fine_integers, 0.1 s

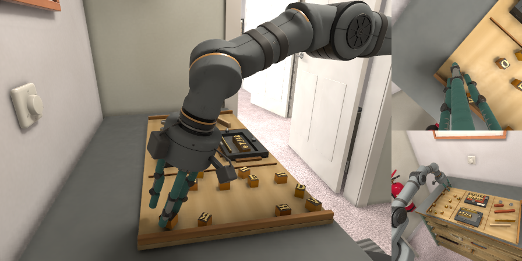R 764 284 847, 34 -6 -94, 12 -99 11, 41. Base. Camera 653 690 1182, 10 -92 -37, -100 -9 -3
76446,28448,84732,30049,2164,5284,4068,0,0,0

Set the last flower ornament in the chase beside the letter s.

76450,28442,84739,30049,2167,5283,2773,3,-21,0
